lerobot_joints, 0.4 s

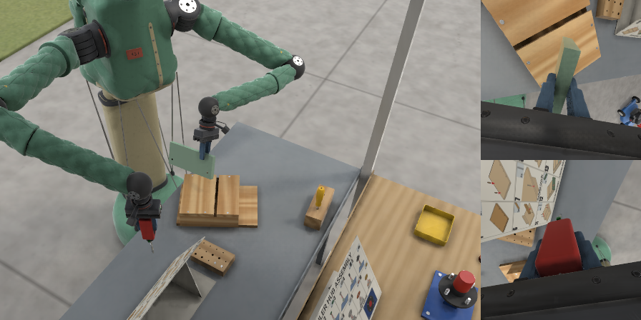R joints 109 52 -125 100 -82 67 80, 795 -355 299, 0 1 -100, -60 -80 -1, 42. L joints 56 45 -80 135 45 -74 -76, 551 28 222, 30 -34 -89, 21 -89 41, 18. Torso joints 851. Base. Camera 1763 -688 1612, -57 42 -71, 58 81 2
{"right_j1.pos": 108.6, "right_j2.pos": 51.6, "right_j3.pos": -125.2, "right_j4.pos": 100.0, "right_j5.pos": -81.6, "right_j6.pos": 67.4, "right_j7.pos": 79.9, "right_grip.pos": 38, "left_j1.pos": 56.0, "left_j2.pos": 44.6, "left_j3.pos": -80.2, "left_j4.pos": 134.7, "left_j5.pos": 45.4, "left_j6.pos": -74.4, "left_j7.pos": -76.2, "left_grip.pos": 16, "t1.pos": 851.0, "forward.pos": 0.0, "left.pos": 0.0, "turn_left.pos": 0.0}

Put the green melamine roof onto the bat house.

{"right_j1.pos": 108.6, "right_j2.pos": 51.9, "right_j3.pos": -125.1, "right_j4.pos": 99.5, "right_j5.pos": -81.8, "right_j6.pos": 67.5, "right_j7.pos": 79.3, "right_grip.pos": 29, "left_j1.pos": 65.0, "left_j2.pos": 27.4, "left_j3.pos": -86.8, "left_j4.pos": 123.9, "left_j5.pos": 59.1, "left_j6.pos": -83.2, "left_j7.pos": -95.9, "left_grip.pos": 0, "t1.pos": 851.2, "forward.pos": 0.0, "left.pos": -0.1, "turn_left.pos": 0.0}
